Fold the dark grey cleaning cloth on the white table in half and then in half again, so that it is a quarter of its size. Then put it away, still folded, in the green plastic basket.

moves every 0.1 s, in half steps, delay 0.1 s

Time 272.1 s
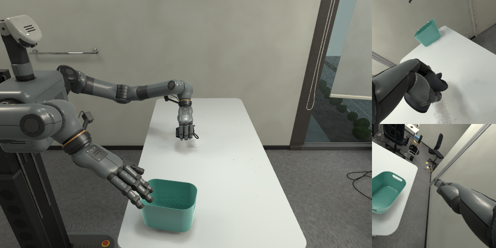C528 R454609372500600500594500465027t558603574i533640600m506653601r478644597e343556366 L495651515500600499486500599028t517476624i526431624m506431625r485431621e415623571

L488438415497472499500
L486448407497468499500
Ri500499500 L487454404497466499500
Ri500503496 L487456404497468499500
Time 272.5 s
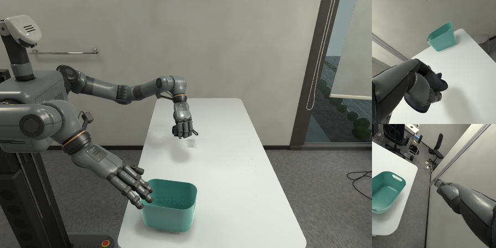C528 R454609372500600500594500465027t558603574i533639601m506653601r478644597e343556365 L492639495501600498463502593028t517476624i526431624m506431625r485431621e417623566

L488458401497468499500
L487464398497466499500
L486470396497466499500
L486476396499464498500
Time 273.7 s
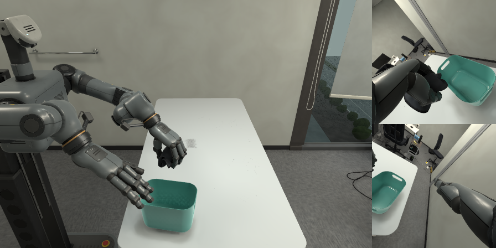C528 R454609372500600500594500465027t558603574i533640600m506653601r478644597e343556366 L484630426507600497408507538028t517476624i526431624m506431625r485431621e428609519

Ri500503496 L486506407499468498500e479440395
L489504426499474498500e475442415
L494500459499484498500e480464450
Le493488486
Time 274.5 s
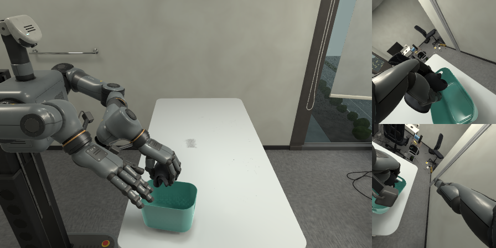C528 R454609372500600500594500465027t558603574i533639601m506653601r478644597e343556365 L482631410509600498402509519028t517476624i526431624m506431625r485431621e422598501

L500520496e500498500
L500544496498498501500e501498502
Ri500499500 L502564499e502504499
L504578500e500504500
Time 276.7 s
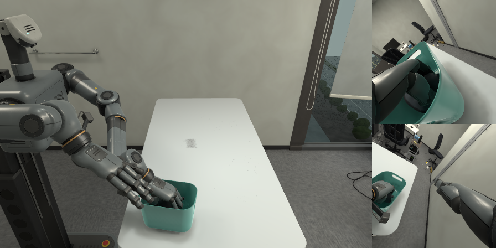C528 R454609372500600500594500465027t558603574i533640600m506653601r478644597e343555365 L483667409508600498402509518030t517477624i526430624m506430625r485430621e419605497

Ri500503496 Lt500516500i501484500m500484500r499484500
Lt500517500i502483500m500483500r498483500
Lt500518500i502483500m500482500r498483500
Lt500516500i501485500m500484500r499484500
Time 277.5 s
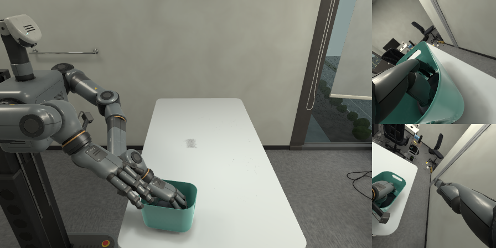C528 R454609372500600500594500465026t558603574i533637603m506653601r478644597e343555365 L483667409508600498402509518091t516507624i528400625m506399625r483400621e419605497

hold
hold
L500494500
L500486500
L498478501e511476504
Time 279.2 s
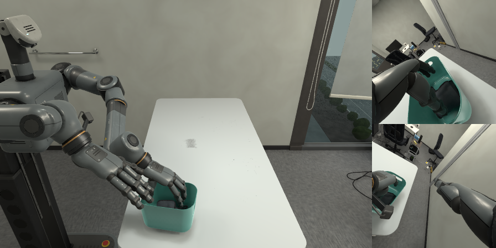C528 R454609372500600500594500465027t558603574i533640600m506653601r478644597e343556365 L482645409509600498402509517091t516507624i528400625m506399625r483400621e423583501

Ri500503496 L488414548e522436560
L486432573
L483450590
L483466599e523480600
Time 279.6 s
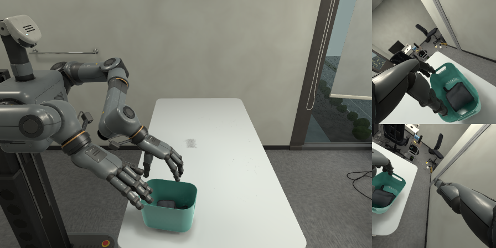C528 R454609371500600500594500465027t558603574i533640600m506653601r478644597e343556365 L479627421509600498402509518091t516507624i528400625m506399625r483400621e429571518

Ri500499500 L484478592
Ri500503496 L486484573
L491490546
L498498519503498501500
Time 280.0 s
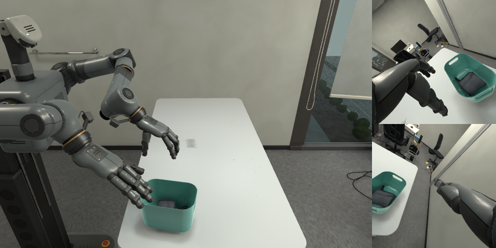C528 R454609372500600500594500465027t558603574i533639601m506653601r478644597e343556366 L476622439509600498402509517091t516507624i528400625m506399625r483400621e430568535

L499502503
hold
Ri500499500
hold
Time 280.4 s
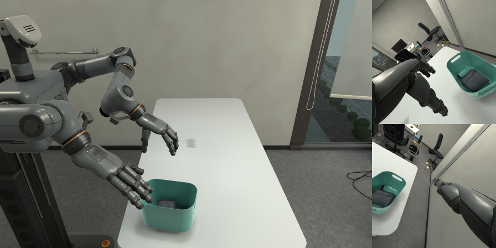C528 R454609371500600500594500465027t558603574i533640600m506653601r478644597e343556366 L475622440508600499402508517091t516507624i528400625m506399625r483400621e430568535

Ri500503496
hold
hold
hold
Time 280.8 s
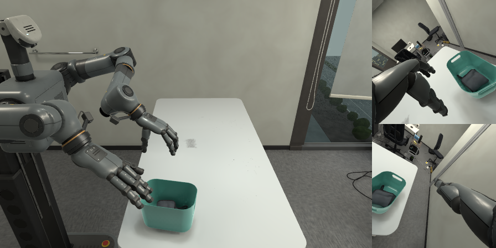C528 R454609372500600500594500465027t558603574i533639601m506653601r478644597e343556366 L475622440508600499402508517091t516507624i528400625m506399625r483400621e430568535

L501500502
hold
hold
hold
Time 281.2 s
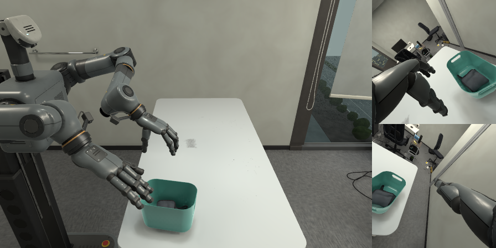C528 R454609372500600500594500465027t558603574i533640600m506653601r478644597e343556365 L475622440508600499402508517091t516507624i528400625m506399625r483400621e430568535

hold
hold
hold
hold
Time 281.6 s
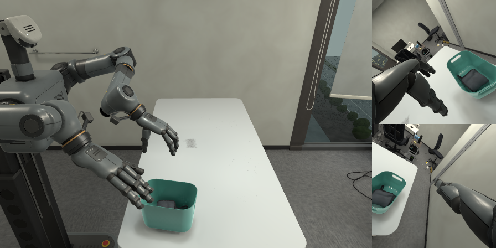C528 R454609372500600500594500465027t558603574i533640600m506653601r478644597e343556365 L475622440508600499402508517091t516507624i528400625m506399625r483400621e430568535

hold
hold
Ri500499500
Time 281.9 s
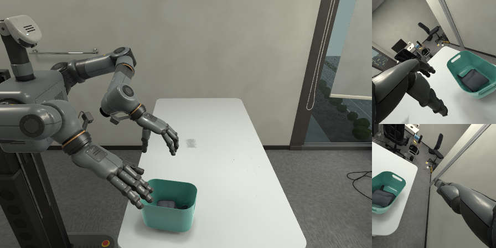C528 R454609372500600500594500465027t558603574i533640600m506653601r478644597e343556365 L476622440508600499402508517091t516507624i528400625m506399625r483400621e430568535

Ri500503496
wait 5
Ri500499500
Ri500503496
hold
hold
hold
hold
Ri500499500
Ri500503496
hold
hold
hold
Ri500499500
done
